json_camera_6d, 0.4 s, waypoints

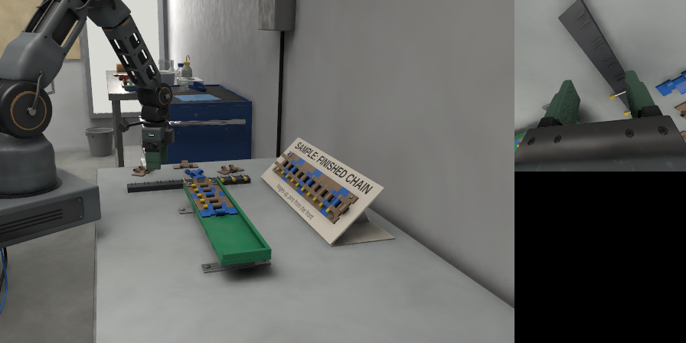R -283 -28 1358, -3 96 28, 8 -28 96, 62. Base. Camera 459, 2 -96 -29
{"arm": {"position": [-0.283, -0.028, 1.358], "rotation": [-0.996, -0.049, 0.072, 0.083, -0.279, 0.957], "gripper": 0.062}, "base": [0.000, 0.000, 0.000]}

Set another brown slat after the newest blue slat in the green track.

{"arm": {"position": [-0.358, -0.046, 1.502], "rotation": [-0.962, -0.100, 0.255, 0.273, -0.271, 0.923], "gripper": 0.062}, "base": [0.000, 0.000, 0.000]}
